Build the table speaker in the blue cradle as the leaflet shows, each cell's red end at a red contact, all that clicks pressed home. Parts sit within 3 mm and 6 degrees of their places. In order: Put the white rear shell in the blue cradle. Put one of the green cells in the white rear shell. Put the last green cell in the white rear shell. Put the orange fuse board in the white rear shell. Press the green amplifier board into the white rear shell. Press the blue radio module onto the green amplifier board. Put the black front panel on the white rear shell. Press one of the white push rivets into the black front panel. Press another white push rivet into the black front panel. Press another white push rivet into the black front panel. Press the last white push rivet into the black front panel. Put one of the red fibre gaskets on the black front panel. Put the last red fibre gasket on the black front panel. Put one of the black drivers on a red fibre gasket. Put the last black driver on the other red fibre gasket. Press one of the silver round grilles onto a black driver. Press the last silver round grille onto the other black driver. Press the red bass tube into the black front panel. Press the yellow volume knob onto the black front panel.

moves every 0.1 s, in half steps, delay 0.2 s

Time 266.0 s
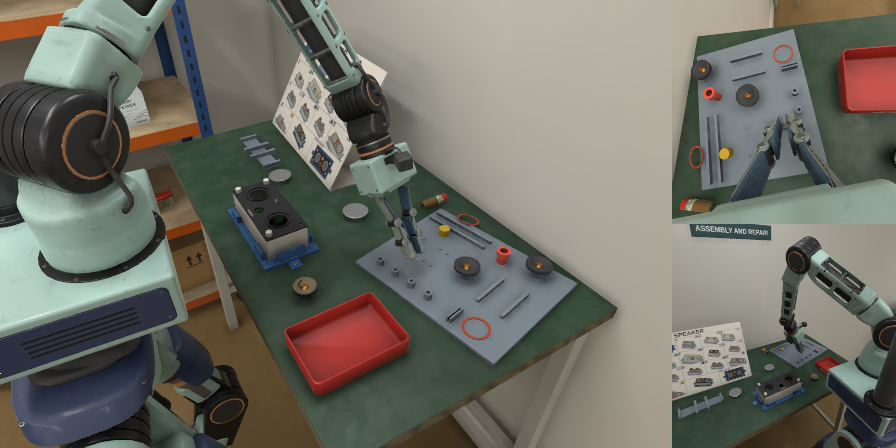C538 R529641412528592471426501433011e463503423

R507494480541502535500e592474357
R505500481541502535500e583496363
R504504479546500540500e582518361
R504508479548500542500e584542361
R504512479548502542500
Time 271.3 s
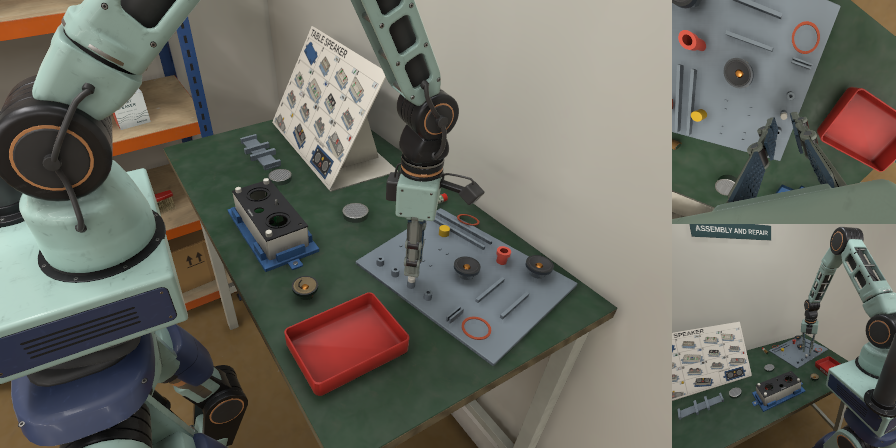C538 R529640402500600500472500404026e485495387

R500538500
R500528500
R500514500
hold
hold
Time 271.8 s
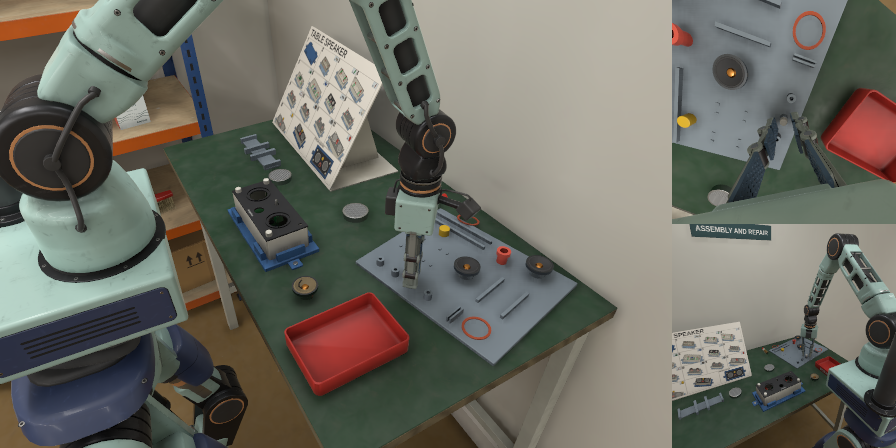C538 R528648402500600500472500404026e489501389

R500500500500500500475
hold
hold
hold
hold
hold
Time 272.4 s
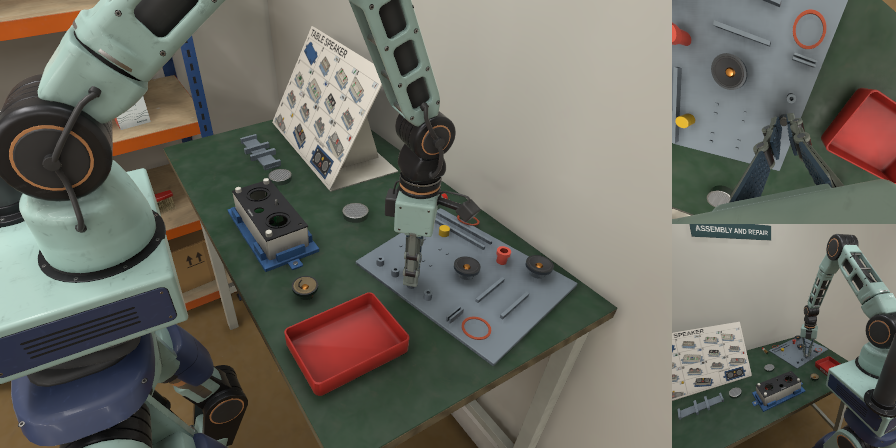C538 R528648402500600500472500404012e489501389

R500496500
R500478502
R495456505
R469438518500492500500
R439430534500482500500
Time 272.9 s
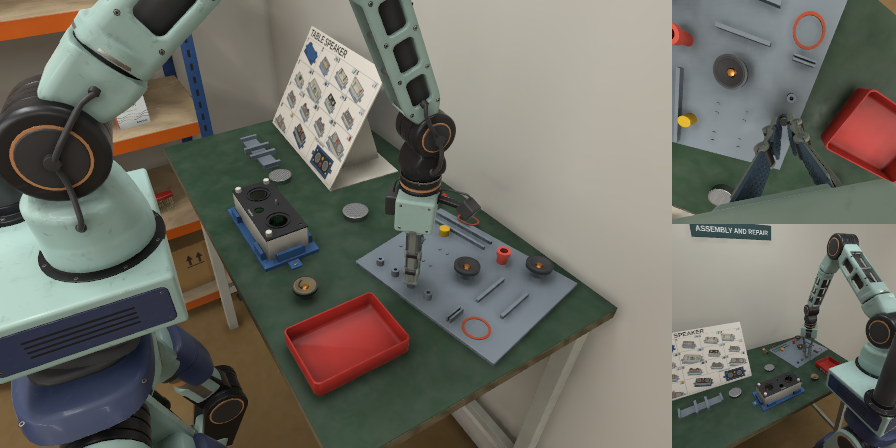C538 R528645403500600500472500404011e486497388

R413440548500474500500
R399458557498472502500
R392470563498470502500
R388478565500468502500
R390486563500468502500
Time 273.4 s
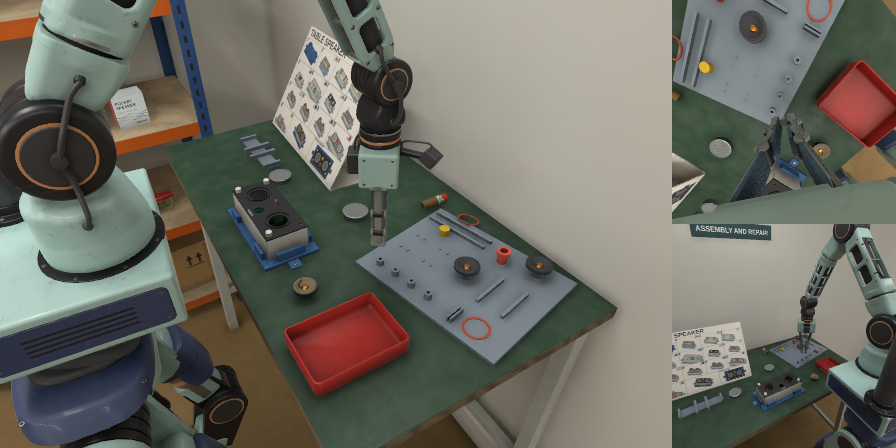C538 R508629415501600500492500400011e467483392

R393494562500468502500
R407502556500472502500
R428510542500480502500
R459520522500488502500
R483526509
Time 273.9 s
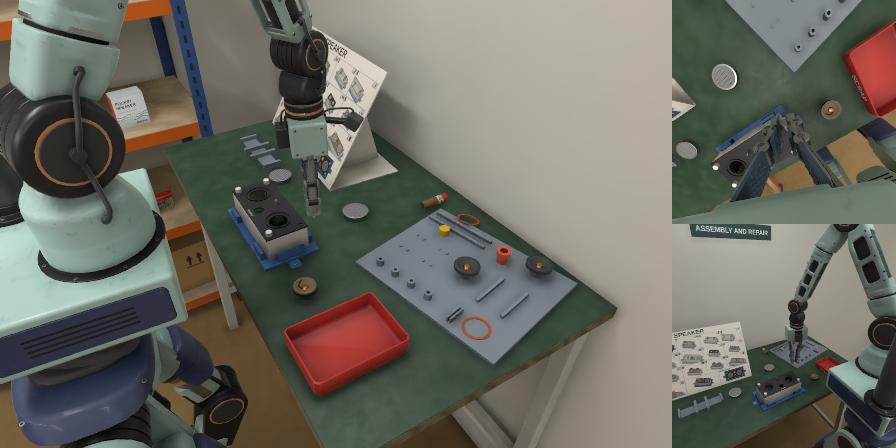C538 R480627431501600500520500402011e454480399

R498518502
hold
hold
hold
hold
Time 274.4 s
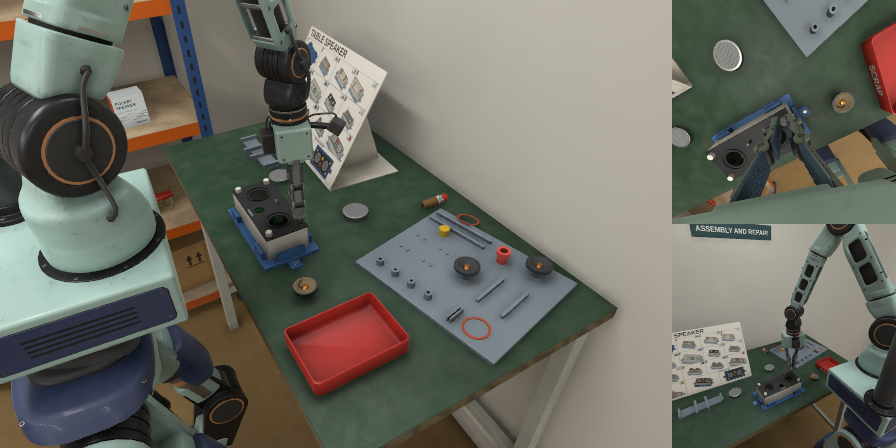C538 R476631433500600500524500403011e455482402

R500506500
R500512502
R500518502502500500500
R500520502
R500514500
hold
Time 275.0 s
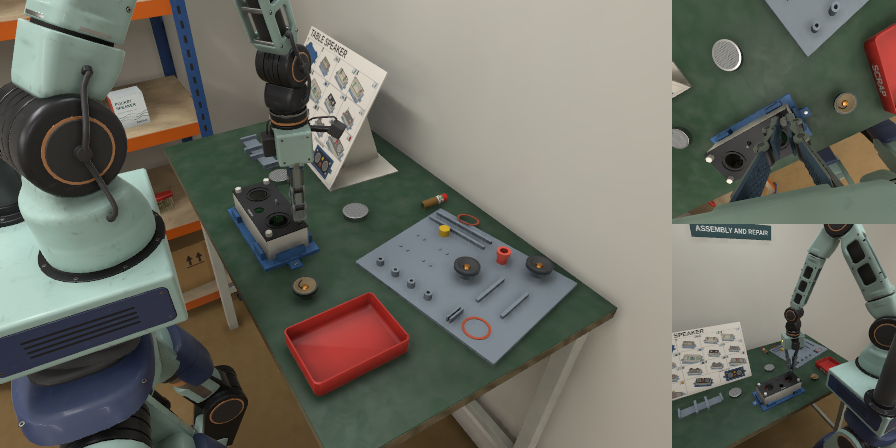C538 R476634433500600500524500403011e457484404

hold
hold
R500510500
R500522500
R500526500
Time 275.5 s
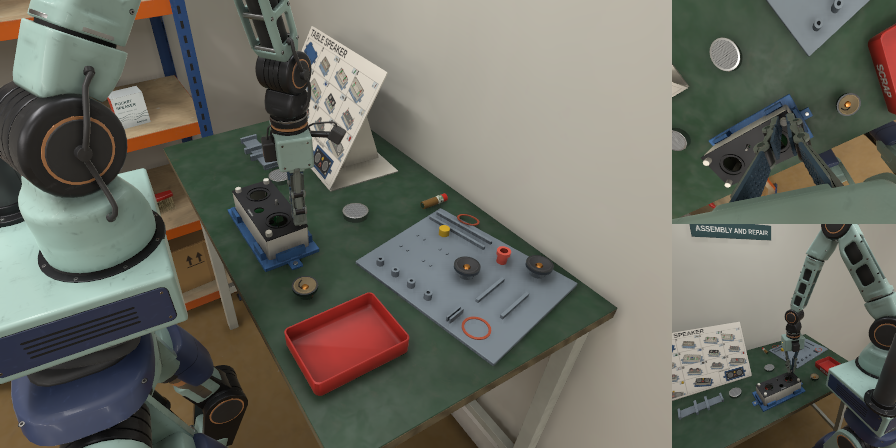C538 R476636433500600501524501403011e458485405

R500524500
R502526502
hold
hold
R500514502
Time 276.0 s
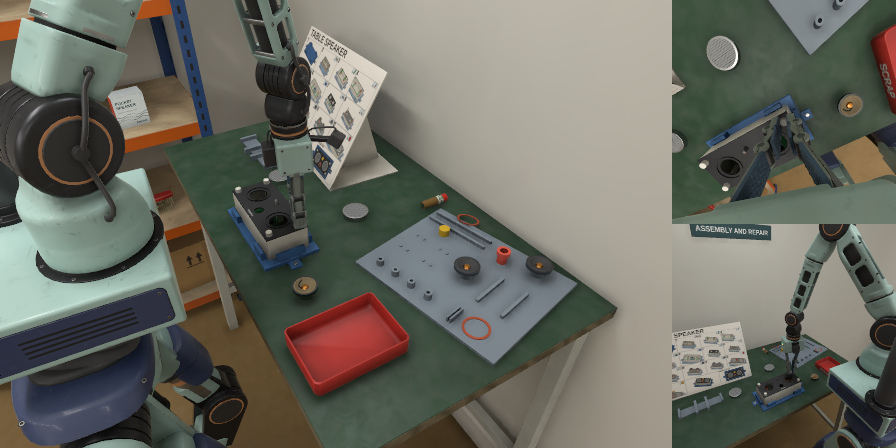C538 R476637433500600501524501403011e459486407

R502502502
R502496502
R502492502
hold
hold
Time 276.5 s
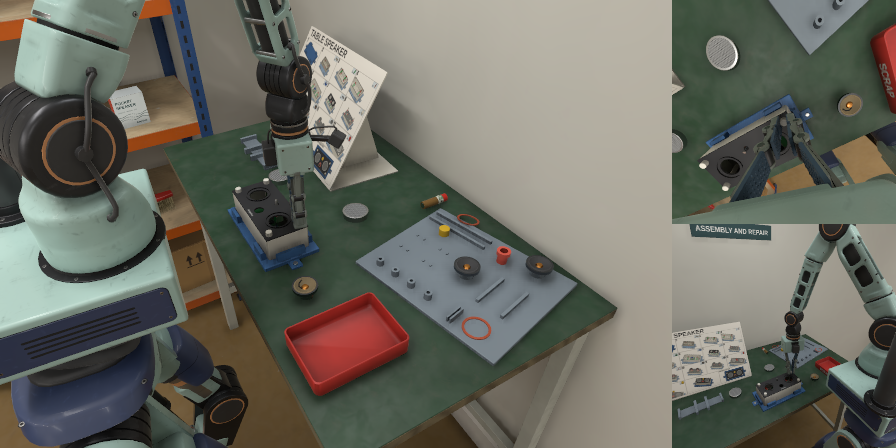C538 R476637433500600500524500403011e458485406

hold
hold
hold
hold
R502502502
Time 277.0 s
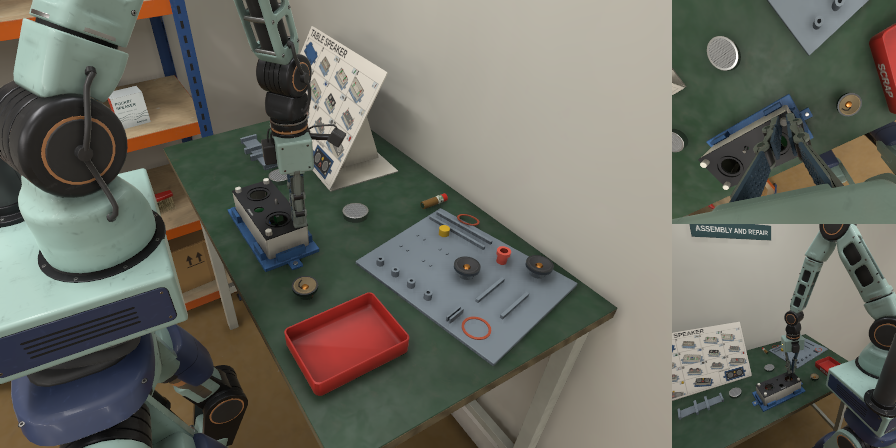C538 R476637433500600500524500403011e458485406

R502506502
hold
R500502502
hold
hold
hold
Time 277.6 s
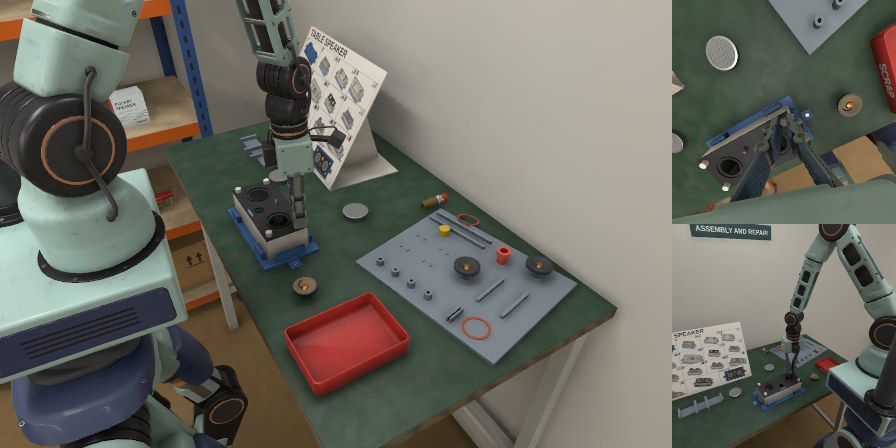C538 R476637433500600500524500403011e458486407

R500502502500500500510
R500502502500500500507
hold
hold
R500492498
R500478500
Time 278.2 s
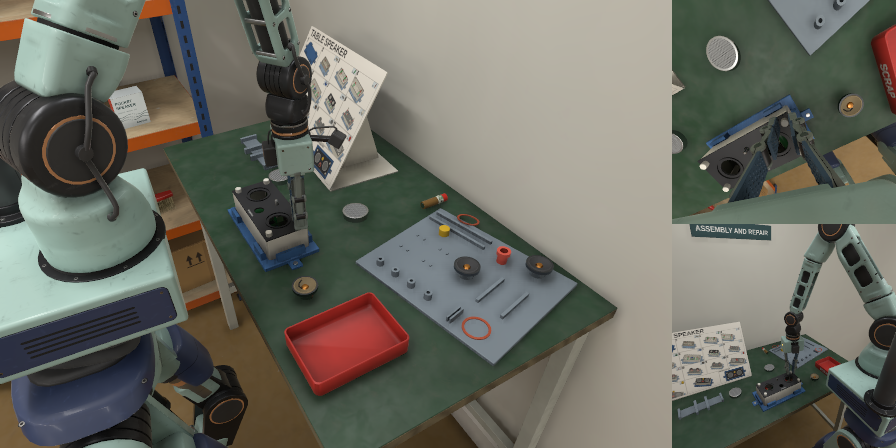C538 R476638433500600500524500403019e458486407

R500476500e494484477
R500486500
hold
hold
hold
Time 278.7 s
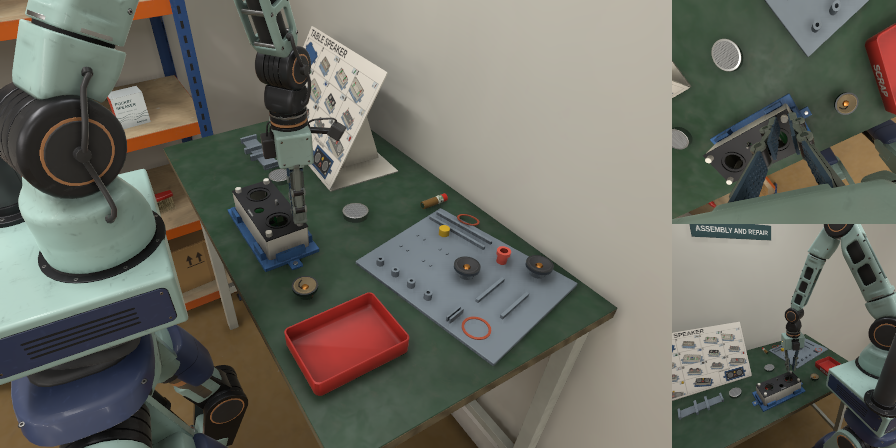C538 R477634433500600500524500403019e457483403

R525492504500498498540
R553484511501494496500
R589488520503490495500
R613498526503488495500
R625504528503488493500
R625508528502488491500
